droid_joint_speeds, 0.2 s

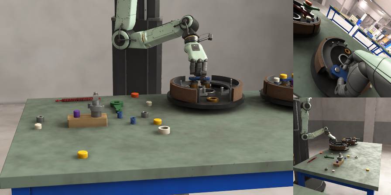R joints -69 -13 124 -30 -88 52, 297 306 900, 0 1 -100, 98 21 0, 16, tips 23 32 129, 23 80 131, 8 54 76, -13 52 67. Torso joints 734. Base. Camera 2291 193 1349, -96 -6 -26, -6 100 0

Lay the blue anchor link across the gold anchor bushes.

[0.00, -0.01, -0.05, 0.00, 0.05, 0.03, 0.99, 0.000, 0.000, 0.000, 0.000, 0.000, 0.000, 0.000, 0.000, 0.000, 0.000, 0.000, 0.000, 0.000, 0.000, 0.000, 0.00]
